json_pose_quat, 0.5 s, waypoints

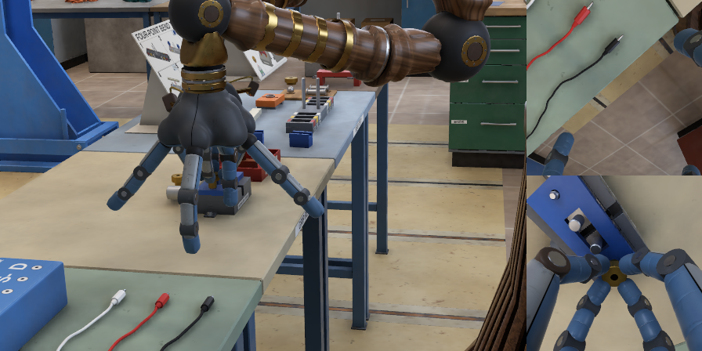R 568 67 882, 0 0 -100, -12 99 1, 21, tips 0 -20 178, 20 0 178, -1 20 178, -20 0 179. L 441 500 949, 0 0 -100, -2 -100 0, 162, tips 0 91 179, 144 0 160, 0 -91 179, -146 0 158. Base. Camera 107 1605 1352, 22 -93 -29, -98 -22 -4
{"right": {"position": [0.568, 0.067, 0.882], "rotation": [0.001, 0.062, -0.998, -0.003], "gripper": 0.021, "thumb": [0.000, -0.020, 0.178], "index": [0.020, 0.000, 0.178], "middle": [-0.001, 0.020, 0.178], "ring": [-0.020, 0.000, 0.179]}, "left": {"position": [0.441, 0.500, 0.949], "rotation": [0.001, 1.000, -0.010, -0.002], "gripper": 0.162, "thumb": [0.000, 0.091, 0.179], "index": [0.144, 0.000, 0.160], "middle": [0.000, -0.091, 0.179], "ring": [-0.146, 0.000, 0.158]}, "base": [0.000, 0.000, 0.000]}

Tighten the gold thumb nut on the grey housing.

{"right": {"position": [0.567, 0.067, 0.883], "rotation": [-0.002, -0.455, -0.891, 0.000], "gripper": 0.006, "thumb": [0.000, -0.011, 0.173], "index": [0.006, 0.001, 0.170], "middle": [0.000, 0.006, 0.170], "ring": [-0.005, 0.000, 0.170]}, "left": {"index": [0.147, 0.000, 0.156], "middle": [0.000, -0.090, 0.179]}}
